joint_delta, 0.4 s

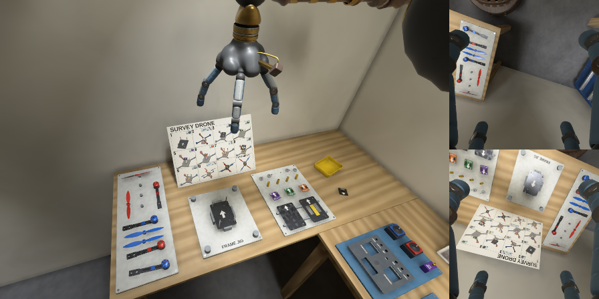R joints 82 89 -95 134 86 -87 7, 476 -379 526, 0 0 -100, 71 71 0, 195, tips 0 -110 179, 109 0 179, 0 109 179, -109 0 179. L joints 72 91 -90 137 91 -89 19, 476 300 566, 0 0 -100, -71 71 0, 195, tips 0 110 179, 110 0 179, 0 -110 179, -110 0 179. Torso joints 725. Base. Camera 81 8 852, 55 -49 -68, -62 -78 6

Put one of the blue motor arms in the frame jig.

R515499500504499503489500t500500500m500500500r500500500 L493503503509502498516500 B472452424
